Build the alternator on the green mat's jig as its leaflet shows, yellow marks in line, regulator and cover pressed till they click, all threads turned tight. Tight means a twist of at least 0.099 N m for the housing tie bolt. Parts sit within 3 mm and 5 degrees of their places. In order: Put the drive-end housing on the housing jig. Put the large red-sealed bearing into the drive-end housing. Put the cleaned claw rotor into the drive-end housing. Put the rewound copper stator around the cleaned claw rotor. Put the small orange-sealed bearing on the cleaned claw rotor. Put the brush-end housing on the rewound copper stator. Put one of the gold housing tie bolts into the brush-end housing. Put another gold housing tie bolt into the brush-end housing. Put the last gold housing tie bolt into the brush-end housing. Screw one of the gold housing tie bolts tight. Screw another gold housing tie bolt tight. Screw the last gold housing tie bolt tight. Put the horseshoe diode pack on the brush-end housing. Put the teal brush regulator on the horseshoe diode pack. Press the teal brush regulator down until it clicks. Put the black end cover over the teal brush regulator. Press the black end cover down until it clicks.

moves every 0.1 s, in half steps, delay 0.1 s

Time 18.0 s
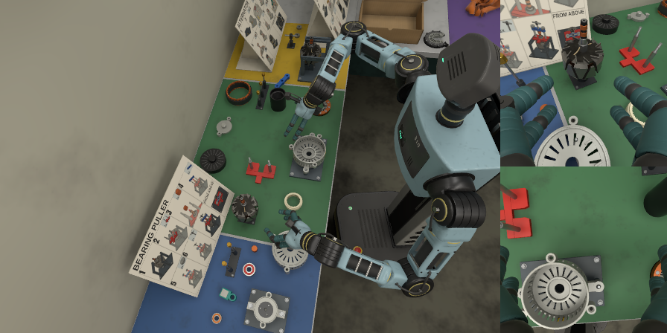C561 R514754438460591511528501596112t519420623i519580623m481580622r481420622e574713498 L491756330435554553562497579061t519539631i519461631m481461631r481539631e592764289

R474460548503442525500 L417574431487464486500
R474462548500440524500 L416574429489464485500
R474462548499440525500 L417574428489466485500e442486523
R475460550494442525500 L417574428490466485500e436480528
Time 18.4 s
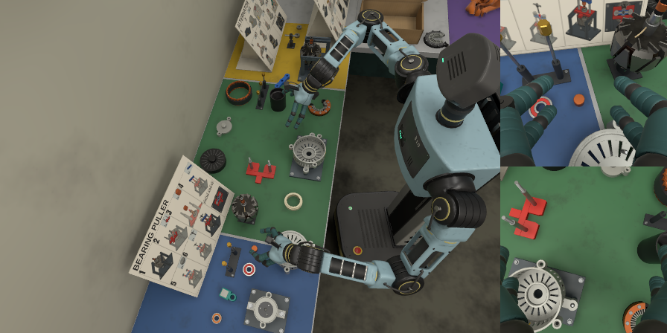C561 R509747446446584496492500600112t519420623i519580623m481580622r481420622e589709505 L476769317431563535544498590061t519539631i519461631m481461631r481539631e585762290

R475460550492444526500 L419572432490466485500e432474530
R480468538493458519500 L441552450492474488500e447478523
L469528472495484494500
R496492506498492505500
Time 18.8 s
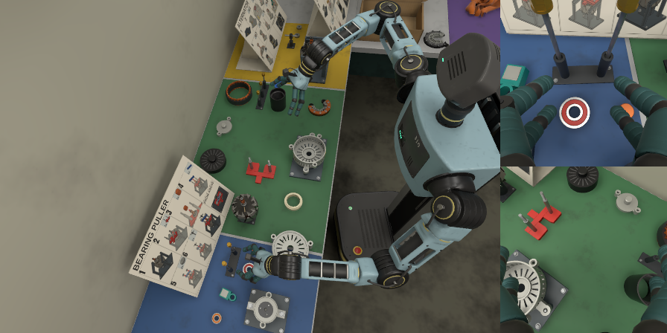C561 R504741453440576474460500592112t519420623i519580623m481580622r481420622e602704507 L462782305433571520527499596061t519539631i519461631m481461631r481539631e574758295

hold
hold
hold
L503516496
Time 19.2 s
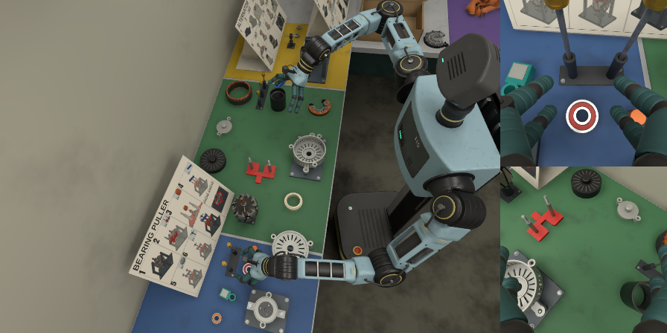C561 R503740454440574471457500590112t519420623i519580623m481580622r481420622e603704507 L461783304433572517524500597061t519539631i519461631m481461631r481539631e573758295

L505532496
L505540496
L503536496
L504528498
